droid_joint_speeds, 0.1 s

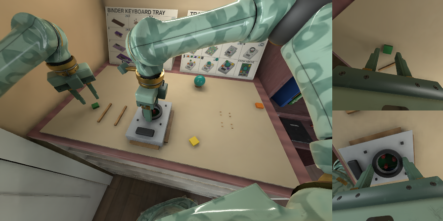R joints 126 23 -101 111 132 -92 51, 460 -41 63, 4 6 -100, 88 -47 0, 70. L joints 96 31 -66 87 134 -139 -56, 588 182 57, 0 -1 -100, 33 -95 1, 38. Torso joints 187. Base. Head -16 51. Camera 210 -21 363, 60 -17 -78, -27 -96 0

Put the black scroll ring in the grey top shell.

[-0.04, 0.00, -0.02, 0.00, -0.05, 0.02, -0.01, 0.46, 0.00, -0.01, 0.00, -0.01, 0.00, 0.00, -0.01, 0.65, 0.000, 0.000, 0.000, 0.00, 0.00, 0.00]
